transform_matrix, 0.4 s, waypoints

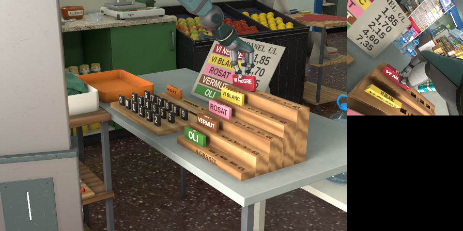R 177 -692 997, -9 -9 -99, 29 -96 6, 1, tips 15 34 124, 16 56 126, 6 44 64. Base. Camera -1323 -152 1398, 93 -18 -33, -20 -98 -1
matrix: 0.953 0.289 -0.090 0.177 0.281 -0.955 -0.093 -0.692 -0.113 0.064 -0.992 0.997; gripper: 0.001; thumb: 0.015 0.034 0.124; index: 0.016 0.056 0.126; middle: 0.006 0.044 0.064
base: 0.000 0.000 0.000

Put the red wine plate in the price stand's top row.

matrix: 0.952 0.289 -0.099 0.172 0.280 -0.955 -0.094 -0.695 -0.122 0.062 -0.991 0.989; gripper: 0.000; thumb: 0.016 0.041 0.122; index: 0.017 0.049 0.123
base: 0.000 0.000 0.001
